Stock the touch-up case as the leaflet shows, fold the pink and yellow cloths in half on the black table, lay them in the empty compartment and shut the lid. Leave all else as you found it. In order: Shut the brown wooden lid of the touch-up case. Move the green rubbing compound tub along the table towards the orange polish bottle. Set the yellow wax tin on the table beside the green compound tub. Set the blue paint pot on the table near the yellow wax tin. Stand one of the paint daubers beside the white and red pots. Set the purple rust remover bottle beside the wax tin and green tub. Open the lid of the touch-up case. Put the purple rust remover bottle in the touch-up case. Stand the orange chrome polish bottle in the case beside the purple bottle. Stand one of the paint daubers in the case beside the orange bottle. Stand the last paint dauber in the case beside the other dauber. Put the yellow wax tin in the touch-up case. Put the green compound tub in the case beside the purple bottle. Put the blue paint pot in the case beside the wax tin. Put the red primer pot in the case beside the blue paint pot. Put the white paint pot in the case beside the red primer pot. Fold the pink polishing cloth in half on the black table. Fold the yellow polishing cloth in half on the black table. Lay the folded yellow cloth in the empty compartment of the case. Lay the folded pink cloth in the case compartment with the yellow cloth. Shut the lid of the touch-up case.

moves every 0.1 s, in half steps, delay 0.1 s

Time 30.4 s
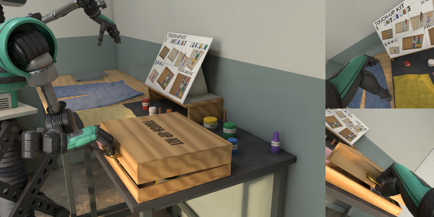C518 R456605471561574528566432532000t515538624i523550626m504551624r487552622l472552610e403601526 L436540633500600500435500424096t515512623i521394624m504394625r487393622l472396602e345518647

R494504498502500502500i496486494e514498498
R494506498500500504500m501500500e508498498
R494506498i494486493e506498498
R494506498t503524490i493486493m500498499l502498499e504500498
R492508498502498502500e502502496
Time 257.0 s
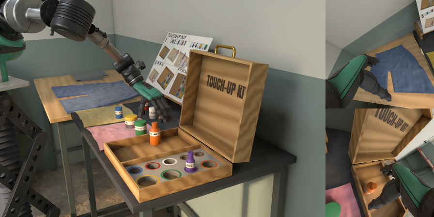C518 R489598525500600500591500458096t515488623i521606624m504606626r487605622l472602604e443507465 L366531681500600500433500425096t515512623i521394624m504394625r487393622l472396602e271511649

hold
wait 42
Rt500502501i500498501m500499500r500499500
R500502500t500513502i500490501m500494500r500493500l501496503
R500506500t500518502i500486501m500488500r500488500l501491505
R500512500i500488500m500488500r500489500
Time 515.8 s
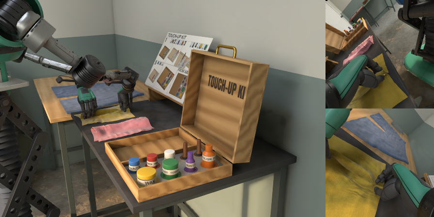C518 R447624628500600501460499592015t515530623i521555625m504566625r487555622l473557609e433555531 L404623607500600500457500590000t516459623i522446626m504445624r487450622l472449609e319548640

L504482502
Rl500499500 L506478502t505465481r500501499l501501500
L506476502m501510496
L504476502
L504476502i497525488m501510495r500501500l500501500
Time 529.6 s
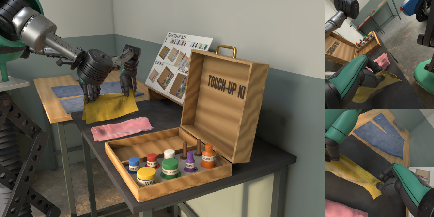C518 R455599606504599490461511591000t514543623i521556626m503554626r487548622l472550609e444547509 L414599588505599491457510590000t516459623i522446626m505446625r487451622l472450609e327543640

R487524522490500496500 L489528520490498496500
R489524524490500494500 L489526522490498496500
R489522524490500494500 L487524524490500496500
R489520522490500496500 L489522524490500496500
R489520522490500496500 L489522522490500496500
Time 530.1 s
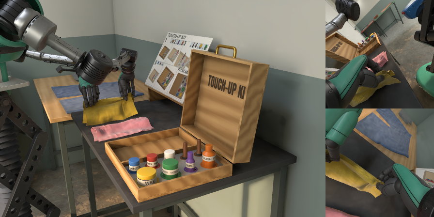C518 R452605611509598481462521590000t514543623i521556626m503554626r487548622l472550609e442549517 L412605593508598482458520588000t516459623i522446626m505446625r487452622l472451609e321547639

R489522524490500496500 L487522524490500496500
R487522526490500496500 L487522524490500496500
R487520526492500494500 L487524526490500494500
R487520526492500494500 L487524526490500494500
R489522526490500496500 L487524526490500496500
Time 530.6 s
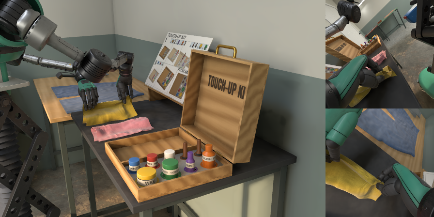C518 R449611617513595473463530588000t514543623i521556626m503554626r487548622l472550609e440549527 L409611599513596473459530586000t516459623i522446626m505446625r487452622l472451609e317551638

R489522524490500496500 L487524526490500496500
R489520524490500496500 L487524524490500496500
R489520524490500496500 L489520522490500496500
R491518522492500496500 L489518520490500496500
R491518520492500496500 L489516520492500496500
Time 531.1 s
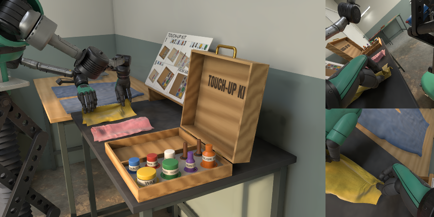C518 R447616623516592464464539585000t514543623i521556626m503554626r487548622l472550609e435548539 L406617605517592465460539583000t516459623i522446626m505446625r487452622l472451609e314554635

R491514518494500496500 L490516516494500498500
R494508514496500496500 L494512512494500498500
R496506508 L496508508
L498504504
hold
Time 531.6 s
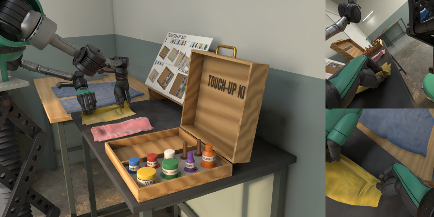C518 R445619626519590461465543583000t514543623i521556626m503554626r487548622l472550609e431547546 L405620608519590460461544581000t516459623i522446626m505446625r487452622l472451609e315556634

hold
R500500500498500500500
hold
hold
hold
Rt506533482i498478490 Lt504465481i497524489r500501500
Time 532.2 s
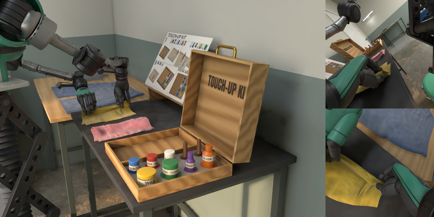C518 R445619626519590460465544583000t514543623i521556626m503554626r487548622l472550609e431547547 L405620608519590460461544581000t516459623i522446626m505446625r487452622l472451609e315556634

Rt504520490i499488494m501496497r500507501l498507501 Lt502477489i498514494m499502498r500494501l498493501
Rt502494500i499506499m501512500r499517501l498516502 Lt500504499i499493499m499488500r499484501l498481501
Rt501475502i499516500m501518500r500528501l499525500 Lt499523501i500479499m500482500r500472501l500474500
Rt501471502i499521500m500516499r501520500l501519500 Lt500527501i500478499m500484500r501480500l502480499
Ri500516500m500513500r501508498l501510499 Lt500521501m500487501r501492498
Rt500492500i500506500r500504498l502506499 Lt500507500m500494501r501496498l501495499
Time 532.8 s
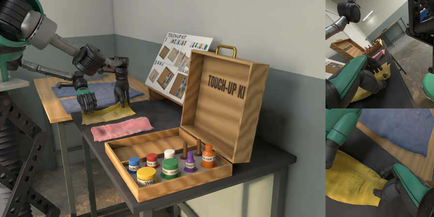C518 R445619626519590460465544583037t515520624i521574626m504572625r487574623l471575610e431547547 L404620608519590460461544581039t515480624i521426625m504428625r487426623l472424610e315556634

Rt500499500r500503499 Li500499500r500497499
Rm500501500
hold
R500498500 L500498500
R500494500504500500500 L500494502
R500488502506500502500 L498488504504500502500
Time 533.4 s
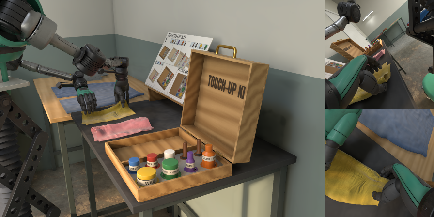C518 R445619626519590460465544583045t515517624i521577626m504577625r488577621l473579609e431547547 L404620608519590460461544581046t515484624i521423625m504423626r487423622l473421609e315556634

R498482504510500504500 L498480506506500502500
R498476506512500506500 L498476506508500504500
R498472504514500508500 L498472506510500504500
R502470500516500508500 L498470502512500504500
R502470498518500509500e521502465 L502468498512500504500
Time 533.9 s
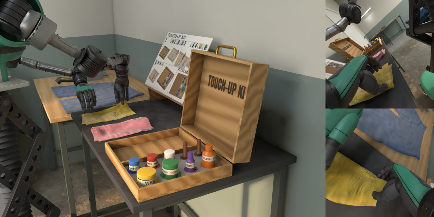C518 R444615628515594468463535586045t515517624i521577626m504577625r488577621l473579609e434548542 L404615610516592466460538583046t515484624i521423625m504423626r487423622l473421609e312553637

R504470496518500507500 L504470494510500506500
R504476494514500506500 L504472494510500506500
R504480494512500506500 L504478494510500504500
R504484496510500504500 L502486496506500502500
R502490498506500504500 L502490496504500502500
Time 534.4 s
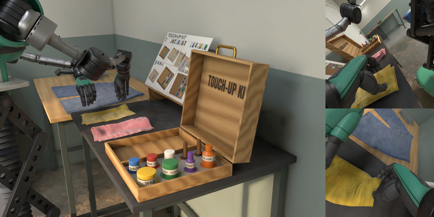C518 R445608627509598482462520590045t515517624i521577626m504577625r488577621l473579609e438549534 L405608609512596475459528587046t515484624i521423625m504423626r487423622l473421609e312548641

hold
hold
hold
L504502496
L510504492
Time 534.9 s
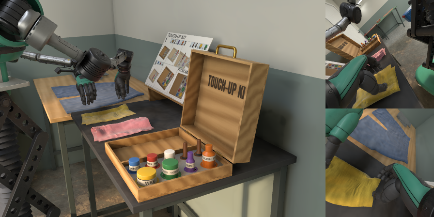C518 R445607627507598484461517591045t515517624i521577626m504577625r488577621l473579609e438549532 L405607609511597477458526587046t515484624i521423625m504423626r487423622l473421609e312548641

L516508488
L520510485
L527512481
L529512479
L531514479
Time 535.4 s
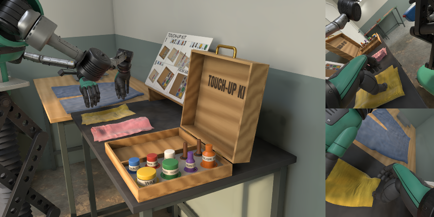C518 R445607627507598484461517591045t515517624i521577626m504577625r488577621l473579609e438549532 L410609605511597476458526587046t515484624i521423625m504423626r487423622l473421609e317549639

L531514479500500500500
L529516481
L525518481
L518522485
L512526488
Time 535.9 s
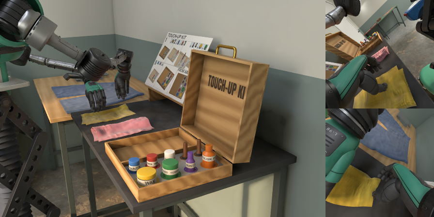C518 R445607627507598484461517591045t515517624i521577626m504577625r488577621l473579609e438549532 L417614600511597476458526587046t515484624i521423625m504423626r487423622l473421609e325551635

L506528492
L502528496
L502520498
L502512498
hold
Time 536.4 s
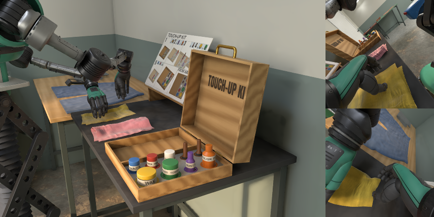C518 R445607627507598484461517591045t515517624i521577626m504577625r488577621l473579609e438549532 L419620599511597476458526587046t515484624i521423625m504423626r487423622l473421609e328553631

L500502498
hold
R500498500
hold
hold
L500500500
L500502500
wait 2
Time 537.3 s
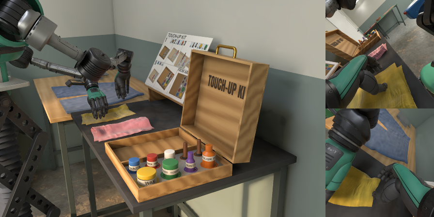C518 R445607627507598484461517591045t515517624i521577626m504577625r488577621l473579609e438549532 L419621598511597477458526587046t515484624i521423625m504423626r487423622l473421609e329553631

L500502500
hold
hold
hold
L496500500
L492500502
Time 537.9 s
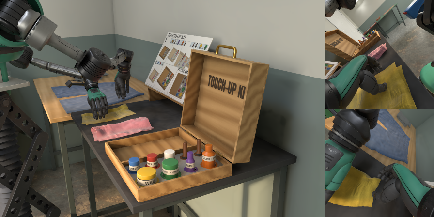C518 R445607627507598484461517591045t515517624i521577626m504577625r488577621l473579609e438549532 L419621598511597477458526587045t515484624i521423625m504423626r487423622l473421609e329553631

L490502506
L488500508
L486500508
L486500506
L488500506t500501501
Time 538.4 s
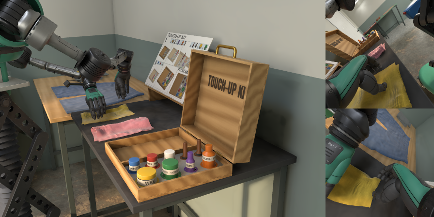C518 R445607627507598484461517591045t515517624i521577626m504577625r488577621l473579609e438549532 L416621600511597477458526587044t515482624i521423625m504423626r487423622l473421609e326553632

L490500506
L494492504
L498486500t501502500
L502482498502500500500
L500480500504500502500
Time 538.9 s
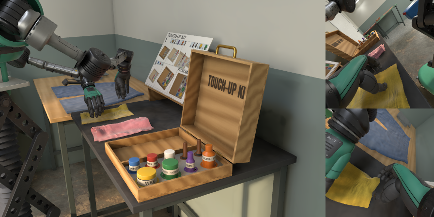C518 R445607627507598484461517591045t515517624i521577626m504577625r488577621l473579609e438549532 L414620600511597477458526587045t515483625i521423625m504423626r487423622l473421609e324553633

L500476500506500504500
L498472502510500504500
L492474510512500504500
L481480519512500506500
L475488527512500506500
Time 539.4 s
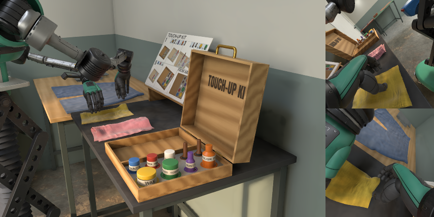C518 R446607627507598484461517591045t515517624i521577626m504577625r488577621l473579609e438549532 L413614602508598484457517589046t515484625i521423625m504423626r487423622l473421609e323549637

L473494531512500506500
L471498533514500506500
L471498533512500506500
L475498529510502506500
L479498525510502504500
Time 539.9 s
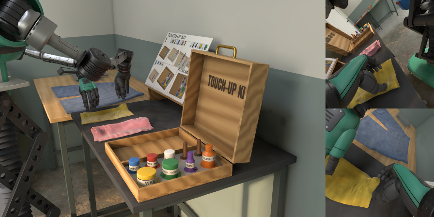C518 R445607627507598484461517591045t515517624i521577626m504577625r488577621l473579609e438549532 L406613611502600495457505590046t515484625i521423625m504423626r487423622l473421609e318545642

L483498518508500504500
L488498512
L496498504502500500500
hold
L500500500
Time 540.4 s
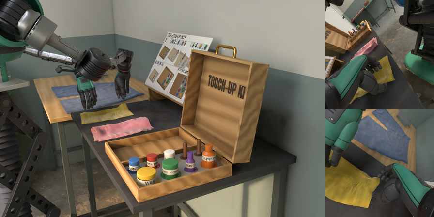C518 R445607627507598484461517591045t515517624i521577626m504577625r488577621l473579609e438549532 L403612614500600500457500590046t515484625i521423625m504423626r487423622l473421609e316543644

hold
R500500500
R498504502502500500500 L500502502
R498508504504500502500 L502506504
R496514508508500502500 L502510504
R494520510510500504500 L504512506498500500500
R492524512510498504500 L504514508
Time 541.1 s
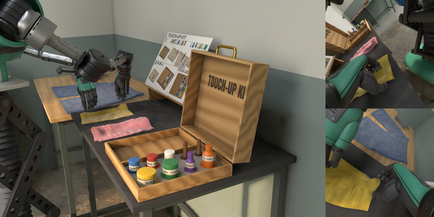C518 R445609629506599488461513591045t515517624i521577626m504577625r488577621l473579609e437550532 L403614615500600500457500590046t515484625i521423625m504423626r487423622l473421609e316543644

R492528514510498504500 L504516506498500500500
R494528514512500504500 L502520504
R494530510512500504500 L502520504
R496530506508500504500 L500520504
R498532504 L500520500
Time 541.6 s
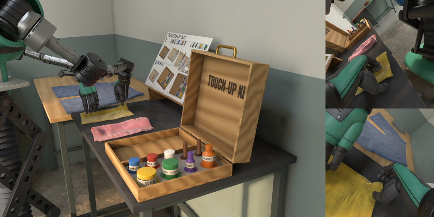C518 R443617632502600497460503592045t515517624i521577626m504577625r488577621l473579609e434553533 L404619617500600499457501590046t515484625i521423625m504423626r487423622l473421609e318545642

R498528502 L500520500
R498526500502500500500 L500516500
R500518500 L500510500
R500510500 L500506500
R500504500
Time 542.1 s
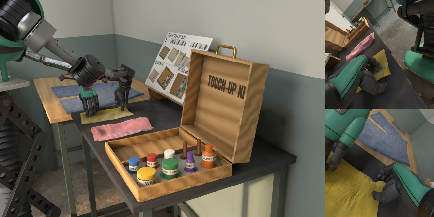C518 R443623632501600498460502592045t515517624i521577626m504577625r488577621l473579609e432555534 L404623617500600499457501590046t515484625i521423625m504423626r487423622l473421609e319547641

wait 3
L500500500
R500502498 L500502500
L500504498
R500504500 L500504498
L498504500t500499500
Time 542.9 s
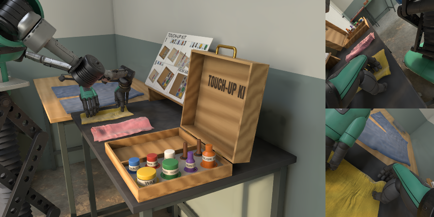C518 R443624632501600499460502592045t515517624i521577626m504577625r488577621l473579609e431555534 L404623617500600499457501590046t515484625i521423625m504424625r487423622l473421609e319547640

R500504500
Lm500499500
L500504500
hold
Li499499500
Lt500499499
R502504498t500506500i500494500m500494500r500495500l500495500 L500504498t500494500i500505500m500505500r500506500l500506500
R502504496t500511500i500488500m500489500r500489500l500489500 L500504496t500488500i500511500m500511500r500511500l500512500
R504504494t500512500i500487500m500488500r500488500l500488500 L502502494t500488500i500512500m500512500r500512500l500512500
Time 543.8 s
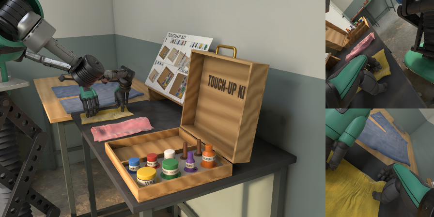C518 R443624632501600499460501592043t515518624i521576626m504575625r488576621l473578609e431555535 L404623617501600499457501590044t515482624i521424625m504424625r487424622l473422609e319547640

R504504492t500511500m500489500r500489500l500489500 L502504494t500488500i500512500m500512500r500510500l500510500
R504504490t500504500i500492499m500495500r500495500l500495500 L504504494t500495500i500505500m500505500r500505500l500505500
R504504492t500504500m500497500r500497500l500497500 L502504496t500496500i500505500m500504500r500503500l500503500
R502504494t500504500 L502504496t500494498i500504499m500502499r500504500l500504500
R502504494t501511497i500493498m500496499r500494500l500494500 L502504496t502480494i500511497m500506498r500506500l500506500
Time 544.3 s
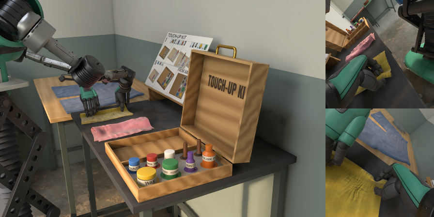C518 R443624631501600499460502592015t515531624i521561625m504562626r487562622l472564609e432555533 L405623615500600498457502590018t515471625i521437626m504438625r487438622l473436609e320547640

R504504494t502523491i499487495m500492497r500493500l500493500 L502502496t503472488i499516494m500508496r500506500
R504504494t502523491i499487496m500492497r500494500l500494500 L502502494t502481492i499511496m500506498l500503500
R504502494t501511496i500492498m500496499 L504502494t501490496i500507497r500502500l500502500
R504500492t501505499i500495499m500498500r500498500l500498500 L504502494t501494498i500505498m500502500l500502500
R504502490t501502500i500496499r500498500l500498500 L504502492t501498499i500504499m500501500r500501500
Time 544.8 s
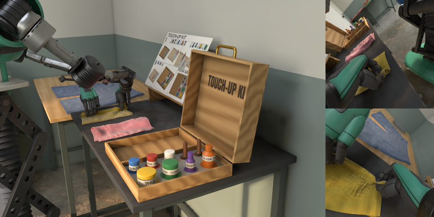C518 R444624630501600499460502592000t515542621i521556624m504555624r487554622l472556609e432556532 L405624614500600499457501590000t515458621i520443624m504444624r487445622l473443609e320547640

R504504492t500500501m500499500r500497500l500498500 L502502492t500500501i500502500r500502500l500501500
R502504494t500499501i500497500l500498500 L502502492t500502501i500501500m500500501l500501500
Rt500498501m500499500 Lt500502501
R502504496t500497501r500499500l500498500 Lt500502501i500500501l500501500
Rm500499500r500499500 Lt500502501i500499501
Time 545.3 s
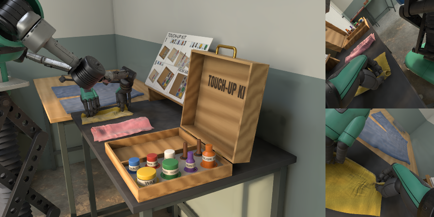C518 R445624628501600499460501592001t515540623i521556625m504555625r487551622l472553609e432556531 L406624613500600499457501590002t515462623i521445624m504444624r487447622l473445609e321548639

Lr500501500l500501500
Rt500498500i500498499r500499500 Lr500502500l500501500
Ri500499500 Ll500501500
Rt500507498i499494498m500497499 Lt501493498i500502500m500502500
Rt502519493i499488496m501494498 Lt503480492i500509497m501505498
Rt504531485i498481492m501490496 Lt505468484i499516493m501508496l500501500
Rt504532482i498480490m501490495 Lt505467482i499517492m501509496
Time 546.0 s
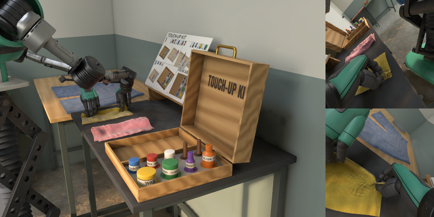C518 R445624628501600499460501592000t516541623i522555625m504553625r487550622l472552609e433556531 L406624613501600499457501590000t515460623i521446624m504446624r487448622l473446609e321548639

R500502498i497479490m500490495r500499500l501499500 Lm500509496r500501499l500501500
Rt504531483m500489495r500498500l501498500 Lt506467482i501519491m500509496r500502499l500501500
Ll500501500
R502504500t506531483i499478490 Lm501509496r500502500l500501500
Ri499477490m502489495r500499500l500499500 Lt505467482m501510495l500501500
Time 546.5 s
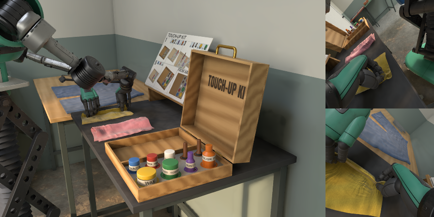C518 R444624628501600499460502592000t514543622i520555626m503553625r487548622l473550609e433556530 L406623613501600499457501590000t515459623i521446625m504447625r487450622l473448609e321548639

Ll500501500
Rt506532482m501488494 Lm500510495
Ri497477489 Li498520491
R500502498 L500500498
R500496496t505533482 L500496498
R502488494 L502488496t505466481r500502500l500501500
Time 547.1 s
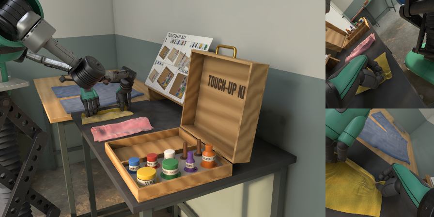C518 R445624628501600499460502592000t515543622i522554626m503552625r487547622l473549609e433556530 L406623613501600499457501590000t515459623i521446625m505447625r487450622l473449609e321547639

R502478492i497476489 L504478494m500511495
R502472492 L504472490
R502470492 L504472490498500500500
R506470490m503488494 L504470488i498521490
R508470486t506533481 L508470486
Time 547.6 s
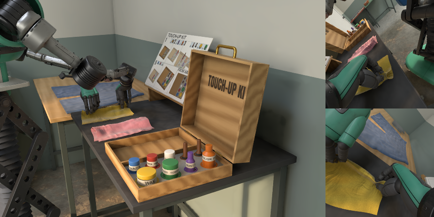C518 R445619626501600499460502592000t514543623i522555626m502552625r487547622l473549609e435555527 L407618611500600498457502590000t515459623i521446625m503447625r487452622l473450609e321546641

R509468482 L511468480
R511466478 L511466476
R511466476 L511464474502500502500
R511466476502500502500 L511466476
R511468476 L511468476
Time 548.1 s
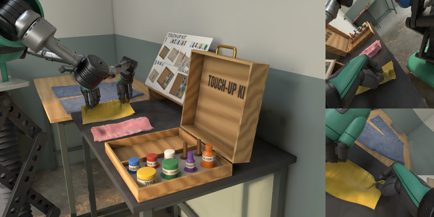C518 R448611622501600499460502592000t516543623i522555627m508553626r487547622l473549609e438553521 L410610606500600498457501590000t515459623i521446625m503447625r487452622l473450609e322543642

R511470476 L511470478
R509472478 L513470478
R511472480 L513472478
R513470480 L513470480502500500500
R515468482 L513470482
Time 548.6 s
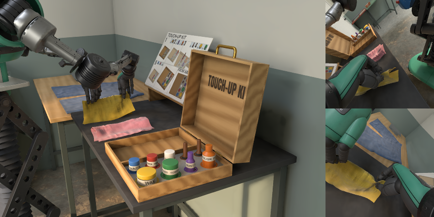C518 R450603616500600500460501592000t516543623i522555627m508553626r487547622l473549609e441551515 L413602600500600499457501590000t515459623i521446625m503447625r487452622l473450609e326541642

R513470482 L513470482
R512470484 L513470480
R514468484 L515468482
R514468484 L514468484
R514470484 L514470484
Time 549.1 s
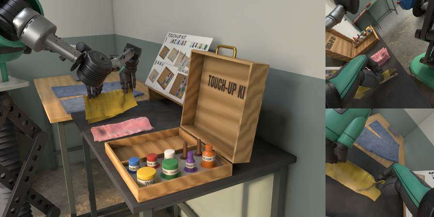C518 R454595612500600500460500592000t516543623i522555627m508553626r487547622l473549609e443549511 L416594596500600500457500590000t515459623i521446625m503447625r487452622l473450609e330538642

R516470484 L516470484
R514470486 L514470484
R512472488 L512474486
R508480490 L510480490
R506486492 L508486494
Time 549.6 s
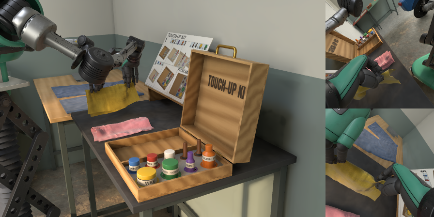C518 R458587608500600500460500592000t516543623i522555627m508553626r487547622l473549609e445546508 L420587592500600500457500590000t515459623i521446625m503447625r487452622l473450609e334535641

R504492496 L504492496
hold
R500498500
hold
hold
